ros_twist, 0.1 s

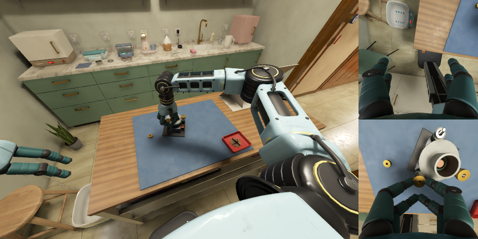R 505 -184 127, 0 0 -100, -11 -99 0, 17, tips 18 -15 130, 19 19 131, -19 6 127, -19 -6 127. L 352 213 296, 0 0 -100, 0 -100 0, 112, tips 19 66 131, 19 -66 131, -19 -66 131, -19 66 131. Base. Head -28 47. Camera 124 -38 578, 60 -33 -73, -47 -88 0

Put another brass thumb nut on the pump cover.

right_twist: {linear: {x: -0.001, y: -0.002, z: -0.015}, angular: {x: 0.00, y: 0.00, z: 0.00}}
right_gripper: {position: 0.003}
right_thumb: {thumb_x: 0.000, thumb_y: 0.000, thumb_z: 0.000}
right_index: {index_x: 0.000, index_y: 0.000, index_z: 0.000}
right_middle: {middle_x: 0.000, middle_y: 0.000, middle_z: 0.000}
right_ring: {ring_x: 0.000, ring_y: 0.000, ring_z: 0.000}
left_twist: {linear: {x: 0.000, y: 0.000, z: 0.000}, angular: {x: 0.00, y: 0.00, z: 0.00}}
left_gripper: {position: 0.112}
left_thumb: {thumb_x: 0.000, thumb_y: 0.000, thumb_z: 0.000}
left_index: {index_x: 0.000, index_y: 0.000, index_z: 0.000}
left_middle: {middle_x: 0.000, middle_y: 0.000, middle_z: 0.000}
left_ring: {ring_x: 0.000, ring_y: 0.000, ring_z: 0.000}
cmd_vel: {linear: {x: 0.000, y: 0.000}, angular: {z: 0.00}}
head: {pan: 0.00, tilt: 0.00}
